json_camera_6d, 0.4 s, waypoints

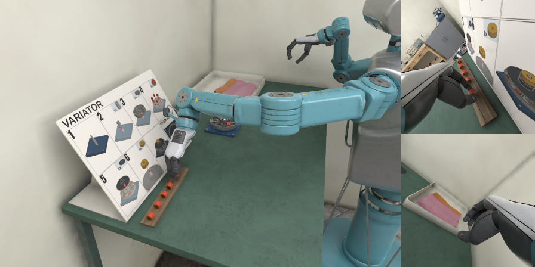R 430 -345 1307, -29 71 64, -79 -55 27, 24, tips 15 27 124, 21 66 125, 4 66 125. L -74 118 856, 1 86 51, 31 -48 82, 2, tips 15 -34 124, 16 -58 126, 6 -44 69. Base. Camera 565, 0 -86 -50
{"right": {"position": [0.430, -0.345, 1.307], "rotation": [-0.546, 0.426, -0.721, -0.787, -0.555, 0.269], "gripper": 0.024, "thumb": [0.015, 0.027, 0.124], "index": [0.021, 0.066, 0.125], "middle": [0.004, 0.066, 0.125]}, "left": {"position": [-0.074, 0.118, 0.856], "rotation": [-0.952, -0.150, 0.268, 0.307, -0.483, 0.820], "gripper": 0.002, "thumb": [0.015, -0.034, 0.124], "index": [0.016, -0.058, 0.126], "middle": [0.006, -0.044, 0.069]}, "base": [0.000, 0.000, 0.000]}

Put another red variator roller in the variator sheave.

{"right": {"position": [0.430, -0.345, 1.307], "rotation": [-0.546, 0.426, -0.721, -0.787, -0.555, 0.269], "gripper": 0.024, "thumb": [0.015, 0.027, 0.124], "index": [0.021, 0.066, 0.125], "middle": [0.004, 0.065, 0.125]}, "left": {"position": [-0.063, 0.079, 0.865], "rotation": [-0.932, -0.223, 0.284, 0.360, -0.501, 0.787], "gripper": 0.000, "thumb": [0.016, -0.044, 0.121], "index": [0.018, -0.048, 0.122], "middle": [0.006, -0.044, 0.066]}, "base": [0.000, 0.000, 0.000]}
